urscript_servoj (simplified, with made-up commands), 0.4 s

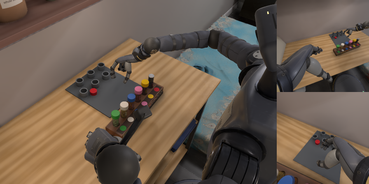R joints 66 49 -73 99 57 -50 63, 613 -150 127, 0 43 -90, 100 -2 -1, 47, tips 14 15 125, 24 78 126, 6 78 125, -10 40 66, -21 39 60. L joints 2 73 44 132 110 -92 50, 334 285 363, -12 -50 -86, -99 10 8, 96, tips 15 12 123, 21 -106 124, 4 -106 125, -13 -107 122, -28 -104 102. Torso joints 689. Base. Camera 144 569 907, 32 -63 -71, -87 -50 5
right: servoj([1.1441, 0.8517, -1.2719, 1.7209, 1.0031, -0.8693, 1.1078])
right: rq_move(129)
right: set_thumb([0.014, 0.015, 0.125])
right: set_index([0.024, 0.078, 0.126])
right: set_middle([0.006, 0.078, 0.125])
right: set_ring([-0.010, 0.040, 0.066])
right: set_little([-0.021, 0.039, 0.060])
left: servoj([0.0381, 1.2803, 0.7614, 2.3118, 1.9128, -1.6003, 0.8710])
left: rq_move(0)
left: set_thumb([0.015, 0.012, 0.123])
left: set_index([0.021, -0.106, 0.124])
left: set_middle([0.004, -0.106, 0.125])
left: set_ring([-0.013, -0.107, 0.122])
left: set_little([-0.028, -0.104, 0.102])
set_torso([0.689])
set_base([0.000, 0.000, 0.0000])

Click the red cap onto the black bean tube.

right: servoj([1.1973, 0.5426, -1.3216, 1.3404, 0.8684, -0.9207, 1.1346])
right: set_thumb([0.015, 0.015, 0.125])
set_base([0.000, 0.000, 0.0003])
